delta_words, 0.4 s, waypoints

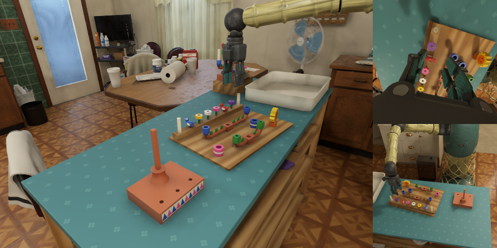R 184 267 948, 0 100 0, 66 0 -75, 47. Camera 436, -2 44 90, 100 5 0

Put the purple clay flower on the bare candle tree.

R right 3 down 66 away 27 ccw 1
